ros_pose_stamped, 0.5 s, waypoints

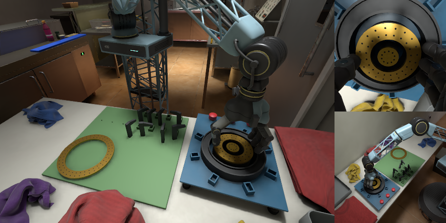R 455 756 123, -1 0 -100, -44 90 1, 102, tips 0 -64 176, 30 62 178, 0 61 178, -30 62 178. Camera 889 744 533, -70 -39 -60, -47 88 -3
pose: {position: {x: 0.4555, y: 0.7564, z: 0.1231}, orientation: {x: 0.224, y: -0.975, z: -0.002, w: 0.006}}
gripper: {position: 0.1019}
thumb: {thumb_x: 0.0000, thumb_y: -0.0637, thumb_z: 0.1758}
index: {index_x: 0.0303, index_y: 0.0617, index_z: 0.1782}
middle: {middle_x: 0.0000, middle_y: 0.0615, middle_z: 0.1782}
ring: {ring_x: -0.0303, ring_y: 0.0619, ring_z: 0.1782}

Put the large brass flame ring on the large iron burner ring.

pose: {position: {x: 0.4555, y: 0.7563, z: 0.1278}, orientation: {x: 0.224, y: -0.975, z: -0.002, w: 0.007}}
gripper: {position: 0.1090}
thumb: {thumb_x: 0.0000, thumb_y: -0.0689, thumb_z: 0.1778}
index: {index_x: 0.0303, index_y: 0.0717, index_z: 0.1782}
middle: {middle_x: 0.0000, middle_y: 0.0665, middle_z: 0.1792}
ring: {ring_x: -0.0303, ring_y: 0.0719, ring_z: 0.1782}
